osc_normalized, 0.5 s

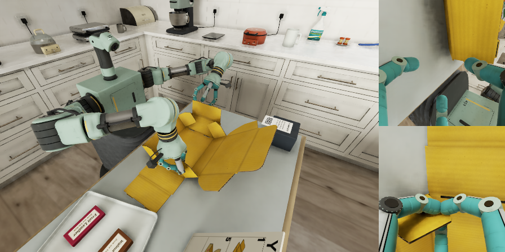R 580 -200 50, 16 1 -99, -85 50 -14, 1, tips 0 -9 131, 6 2 131, -10 4 133. L 471 172 96, -7 -76 -64, 37 -62 69, 70, tips 0 43 145, 37 -22 146, -38 -22 145. Base. Camera 812 -484 555, -41 64 -64, 84 54 -1

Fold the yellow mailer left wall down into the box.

[-0.041, 0.098, -0.054, -0.236, -0.152, -0.435, 0.90, 0.000, 0.000, 0.000, 0.000, 0.000, 0.000, 0.000, 0.000, 0.000, 0.000, 0.000, 0.000, 0.000, 0.000, 0.000, 0.01, 0.000, 0.000, 0.000, 0.000, 0.000, 0.000, 0.000, 0.000, 0.000, 0.000, 0.000, 0.000]
